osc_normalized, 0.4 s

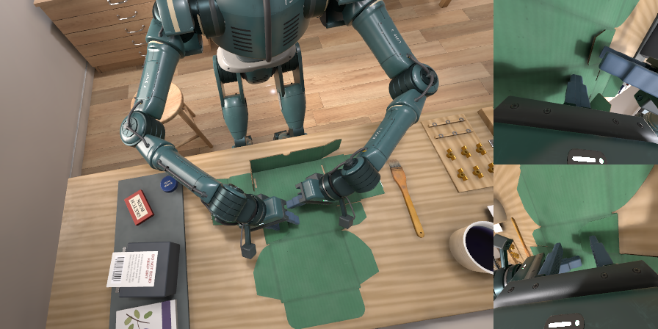R 580 -43 39, 16 57 -81, 2 -82 -57, 50. L 529 -11 15, 0 -65 -76, -2 -76 65, 0. Base. Camera 680 -102 680, -40 -2 -91, 16 98 -9

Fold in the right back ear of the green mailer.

[-0.032, -0.098, 0.129, -0.211, 0.067, 0.032, 0.18, -0.028, 0.037, 0.204, 0.017, -0.003, 0.004, 0.99, 0.000, 0.000, 0.000]
